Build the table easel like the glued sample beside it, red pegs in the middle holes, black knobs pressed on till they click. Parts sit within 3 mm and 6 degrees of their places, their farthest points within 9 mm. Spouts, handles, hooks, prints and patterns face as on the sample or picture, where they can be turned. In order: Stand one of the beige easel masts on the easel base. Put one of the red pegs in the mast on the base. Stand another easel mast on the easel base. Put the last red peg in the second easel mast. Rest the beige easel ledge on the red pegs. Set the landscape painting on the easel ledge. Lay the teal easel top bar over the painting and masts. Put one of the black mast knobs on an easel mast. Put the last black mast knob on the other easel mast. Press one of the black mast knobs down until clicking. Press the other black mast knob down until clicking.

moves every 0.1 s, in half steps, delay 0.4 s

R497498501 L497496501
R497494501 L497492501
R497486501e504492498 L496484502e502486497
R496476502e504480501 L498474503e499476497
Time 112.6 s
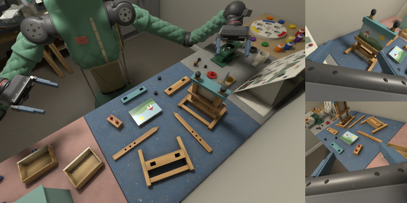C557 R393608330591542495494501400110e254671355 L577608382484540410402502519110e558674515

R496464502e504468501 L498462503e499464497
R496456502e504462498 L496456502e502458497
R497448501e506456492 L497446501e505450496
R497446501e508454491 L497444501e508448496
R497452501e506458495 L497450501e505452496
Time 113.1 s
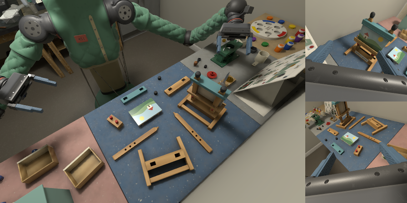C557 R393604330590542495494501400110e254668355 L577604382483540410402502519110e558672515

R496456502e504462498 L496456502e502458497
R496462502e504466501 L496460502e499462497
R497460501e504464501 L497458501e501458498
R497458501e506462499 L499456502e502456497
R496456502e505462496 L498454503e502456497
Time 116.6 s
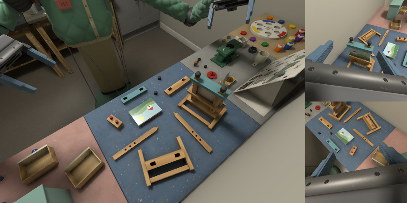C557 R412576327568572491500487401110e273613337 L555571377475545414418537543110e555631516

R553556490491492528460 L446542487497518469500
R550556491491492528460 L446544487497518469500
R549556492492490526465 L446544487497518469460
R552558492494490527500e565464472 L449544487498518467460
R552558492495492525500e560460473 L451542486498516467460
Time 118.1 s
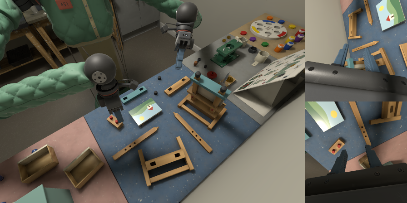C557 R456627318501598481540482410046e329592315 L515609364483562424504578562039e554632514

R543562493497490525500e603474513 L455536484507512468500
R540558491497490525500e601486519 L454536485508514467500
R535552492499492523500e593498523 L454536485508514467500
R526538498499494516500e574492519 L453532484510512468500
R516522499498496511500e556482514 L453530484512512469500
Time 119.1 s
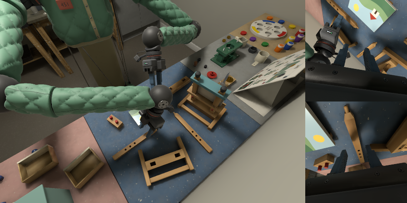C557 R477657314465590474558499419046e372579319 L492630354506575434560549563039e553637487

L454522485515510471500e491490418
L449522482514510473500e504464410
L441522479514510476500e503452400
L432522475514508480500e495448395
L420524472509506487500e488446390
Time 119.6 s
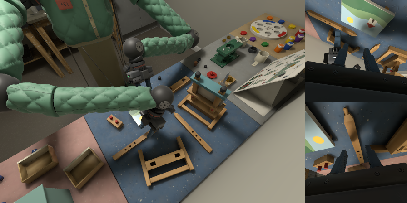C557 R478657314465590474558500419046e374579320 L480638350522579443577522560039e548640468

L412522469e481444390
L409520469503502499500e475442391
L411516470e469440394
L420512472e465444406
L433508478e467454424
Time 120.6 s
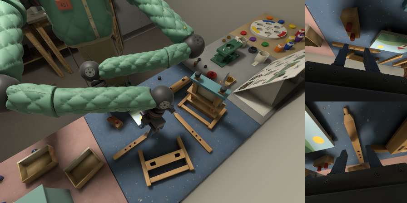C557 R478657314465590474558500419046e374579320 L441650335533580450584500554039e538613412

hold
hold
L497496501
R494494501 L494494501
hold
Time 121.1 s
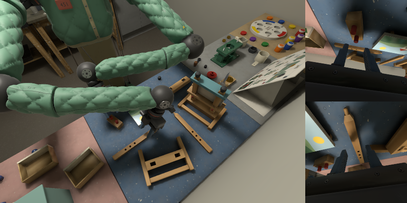C557 R478657314465590474558500419046e374579320 L439650334533580449584500555039e537611409

R496496502
hold
hold
R497502501 L500502500e506492499
R496508499 L502508497e508482496
R494518498 L503516492e508470491
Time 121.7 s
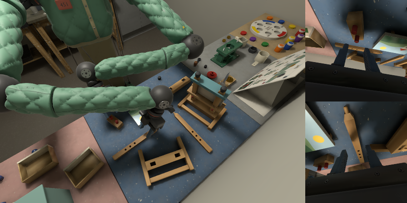C557 R477657314465590474558500419046e374579319 L439649334533580449584500555039e536611408

R492526497502500501500 L505524489e510462490
R489534495 L507530486e510464490
R489536495 L509534487502500501500e507484497
R491530496 L506528492
R494518498 L503518495
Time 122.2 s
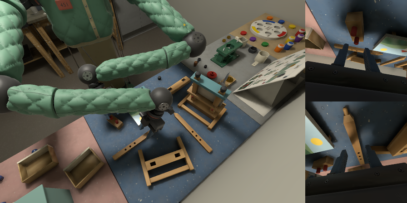C557 R477660313465590474558500419046e374580320 L440653333533580449584500554039e537607407

R494508501 L499508497
R494504501 L498504499
hold
hold
R497496501500500500460 L497498501500500500462
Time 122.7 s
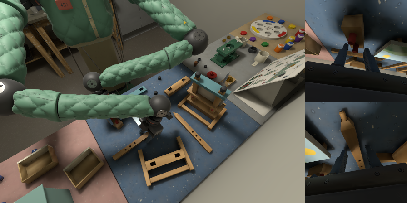C557 R475668312464590475558501419046e373584320 L442660330533580450584500555039e539602406

R499496502500500500460
R499496502500500500460
R499498502500500500475
hold
hold
hold
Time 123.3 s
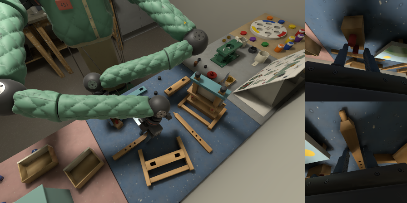C557 R475669312464590475558501419025e373585320 L442661329533580450584500555039e538603406

hold
hold
hold
hold
hold
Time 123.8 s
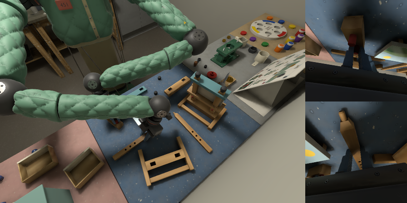C557 R475669312464590475558501419021e373585320 L442661329533580450584500555013e538603406

R496490502
R496482502
R497470501498500499500
R497460501499502497500
R498452499499510494500
R501450496497516493500
R502454494497522491500
R500458493495528487500
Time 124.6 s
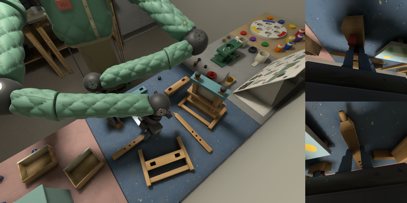C557 R475665312464590475558500419021e372583320 L442661329533580450584500555013e538603406

R500462493493530485500
R503462492493528485500
R502462489495528487500
R502464489494528488500
R502462489492528487500
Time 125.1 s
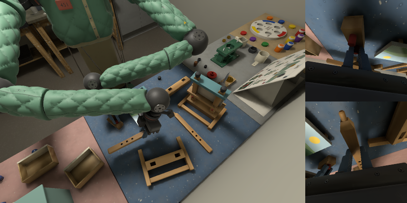C557 R476653310468592478541492409021e369579318 L442661329533580450584500555013e538603406

R502460489490528486500
R502460487490528486500
R504462488490526486500
R502464487490526486500
R503464485489526485500
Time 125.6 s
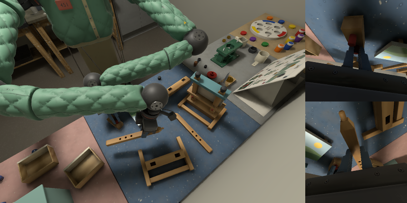C557 R477644307475595480513483402021e366577317 L442661329533580450584500555013e538603406

R504464483489526485500
R504464483488526482500
R504462483486528481500
R504462483486526481500
R504464481486526481500
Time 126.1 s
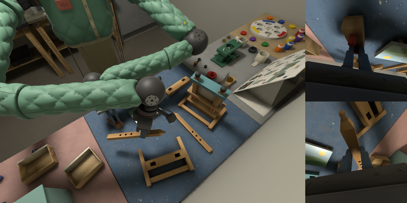C557 R478634303482595476485473405021e362575316 L442661329533580450584500555013e538603406

R505464479486526481500
R506466480486522481500
R506468480485522483500
R505468479485522480500
R506470477484520477500
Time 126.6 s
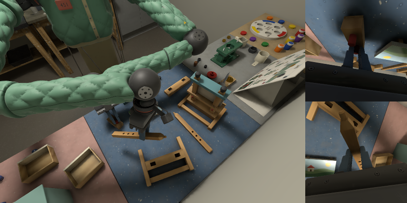C557 R480625297492594467456467416021e359573314 L442661329533580450584500555013e539603406

R505470475484520477500
R505472475484520477500
R505474475484518477500
R505478475484516477500
R506480473484516474500
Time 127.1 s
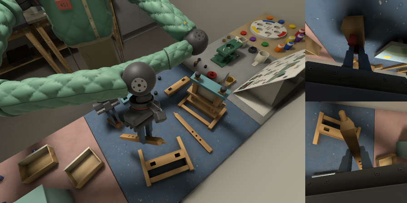C557 R483617291502589455434468433021e356571314 L442661329533580450584500555013e539603406

R508484471484518474500
R508488471484516474500
R509494470482514473500
R508498471483514471500
R505502475485512473500
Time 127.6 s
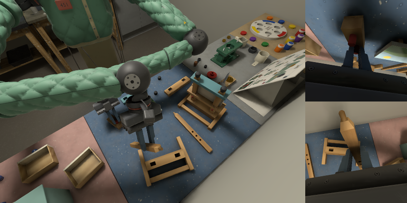C557 R485612283513580441417476450021e352573313 L442661329533580450584500555013e539603406

R503506478485510475500
R502506482488510479500
R502504489491506484500
R502504494495504489500
hold
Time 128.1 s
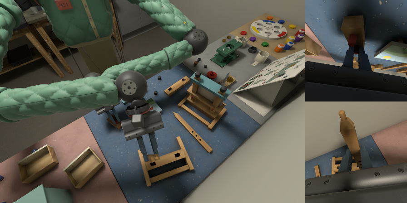C557 R488612275523565428407493464021e350579314 L442661329533580450584500555013e539603406

hold
hold
hold
R499500502
R501504503
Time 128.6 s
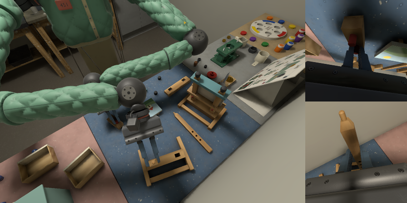C557 R489614272526559423405501469021e348584314 L442661329533580450584500555013e539603406

R499510504
R498514506
R498518506
R498518506
R497518505
R497516505
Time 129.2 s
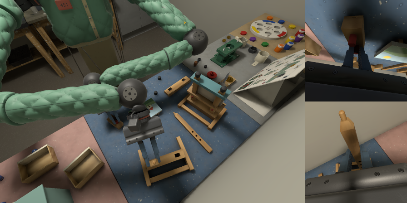C557 R489616272526559423405500469021e349585315 L442661329533580450584500555013e539603406

R497518505
R495526507
R497536505
R497540505
R498536506
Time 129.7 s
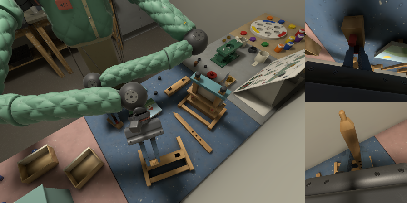C557 R489620273526558423405500469021e349588315 L442661329533580450584500555013e539603406

R498530506 L499496502
R497524505e509502501
R497518505e508490498
R498514503e507496500
hold
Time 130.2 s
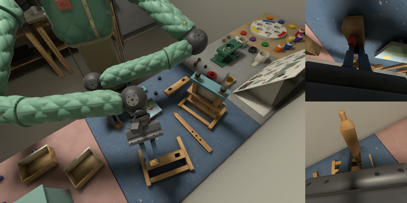C557 R489626274526558422405500469021e348591316 L442661329533580450584500555013e538603406

hold
R499506502503500499500
R499500502500502500521
R499498502
hold
hold
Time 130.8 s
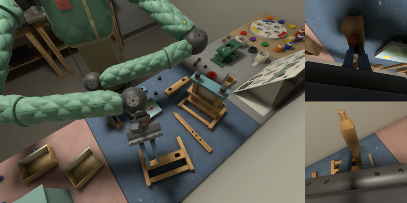C557 R488627275526557422405501469021e348589316 L442661330533580450584500555013e539603406

R497492505
R496490509
R494486515
R490480522503500499500
R488476528504500501500
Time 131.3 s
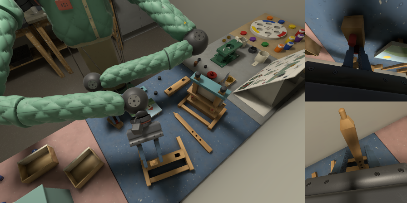C557 R489628274525557422405500470042e349589316 L442661329533580450584500555013e539603406

R490474529511500502500
R490474525518500505500
R493478514525500510500
R497484505529500510500
R500486500532500510500e522486500
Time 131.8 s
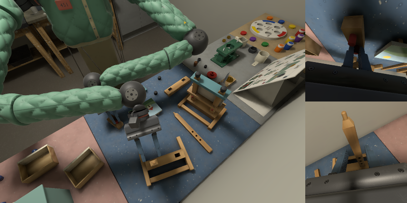C557 R487624279525559423405501469042e347588315 L442661329533580450584500555013e539603406

R499482497532500510504
R502472494532500510500
R501466491528500509500
R502462489522500508500
R504462488514500505500
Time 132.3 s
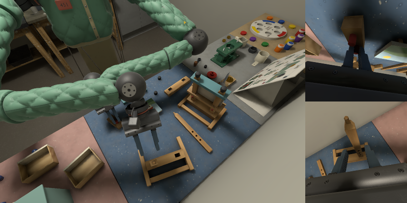C557 R486619282520577439405501470042e349583314 L442661329533580450584500555013e539603406

R502466487508500503500
R500472490
hold
R497494501
hold
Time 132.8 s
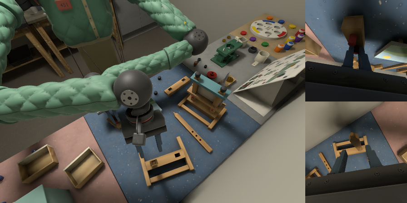C557 R487611279513590459405500470046e355577314 L442661330533580450584500555013e539603406

hold
R498500499 L497490501
R499506497 L497482501
R499516494 L497470501
R501524491 L499460502497498501500
R502530487 L502456497496494502500
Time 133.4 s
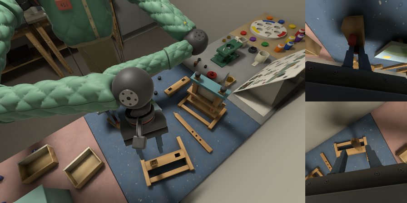C557 R488608277513591460405500470046e356575314 L442661330533580450584500555013e539603406

R503532485 L507458493493488503500
R501524488 L511466488491482503500e501480491
R500516493 L515474486487476505500e500466486
R498508496 L516476484485474507500e501458484
R497504501498500499460 L517480482485474507500e500464486
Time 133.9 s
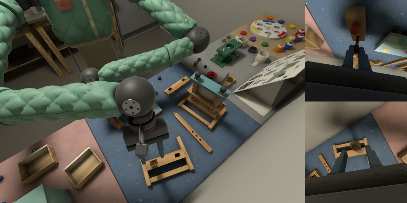C557 R489614275513591460405500470046e357578315 L443653329533580449583502556013e539599406

R497500501498500499460 L518482481485476507500e500460486
R497496501500500500460 L517484482484478506500e497464486
R499496502500500500479 L519482484483476508500e501462488
L520484482483474508500e499464487
L520484482483474508500e495466487
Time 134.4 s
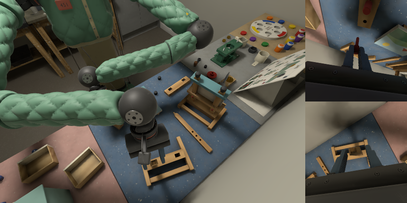C557 R489619273513591460405500470043e358580315 L447646325540576448568514572013e540590402

L518484481482476509500e498464489
R496498502 L518486481482478509500e498462489
R496500502 L519488484483478508500e492470487
R498504503 L518488481483478508500e490468486
R498508503 L519490479480478508500e489466485
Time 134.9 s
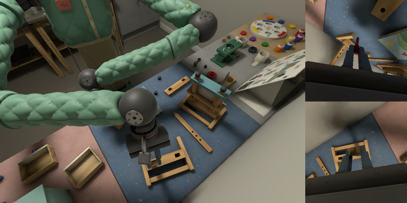C557 R489619272513590459405500470021e358580315 L453642319547570446548531582013e540579399

L519490479480478508500e492470487
R498510503 L521490480480478508500e489476488
L522492479479478510500e491474489
L521492480477478509500e489476488
L520498482478480507500e488498489
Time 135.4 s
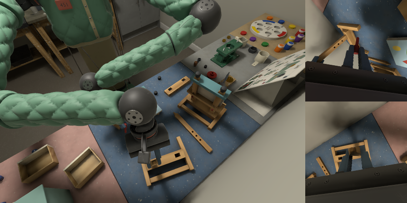C557 R489619273513590459405500470021e358580315 L459640314553564445527549583013e538568396

L519494479480482508500e491494492
L520498482480482508500e486492488
L521496480477480509500e490500490
L521498480477480509500e488502489
L522502481477480509500e486496485
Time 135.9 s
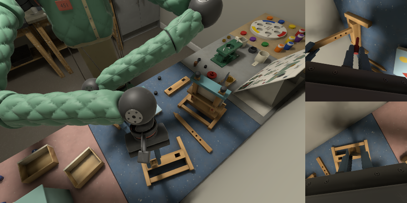C557 R489619273513590459405500470021e358580315 L465638308560557444506567574013e536561393

Re514516505 L521498480475482507500e486498488
L517502482475484507500e488506489
L518500481475484507500e484498484
L518504481475484507500e486502485
L520504482475484507500e486506485
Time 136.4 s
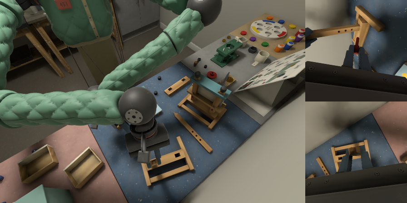C557 R489619273513590459405500470021e358580315 L472639302566551444487580558013e534558391

L520506482474484509500e482506483
L520506482473484508500e484510484
L519508484473484508500e482510483
L516506484477486509500e480504484
L513502487481490506500e485508487
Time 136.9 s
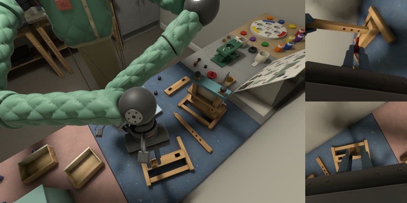C557 R489619273513590459405500470021e358581315 L477640296571543444474590535013e531557388

L507502493486494503500
L504502498492496502500
L501498498
L500498500
hold
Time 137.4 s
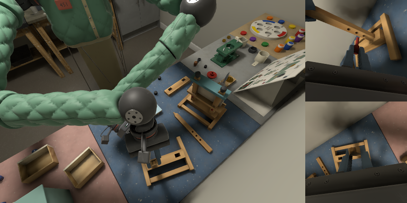C557 R489619273513590459405500470021e358581315 L482643291576535445463593509013e528556385

hold
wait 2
L501496498498500499500
L503498495497500501500
L505498493
L505498493498500499500
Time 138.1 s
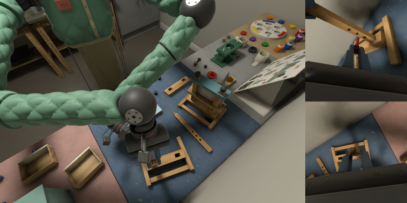C557 R489619273513590459405500470021e358581315 L483643291576534445462593505013e527558385

L503498492
L503498492
L501498491
L501498491
L501500491
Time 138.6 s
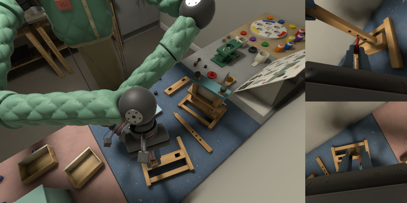C557 R489619273513590459405500470021e357581315 L484643289576533445463593504013e527558385

L503498492
L504498491
L504498488
L504498488
L504498488
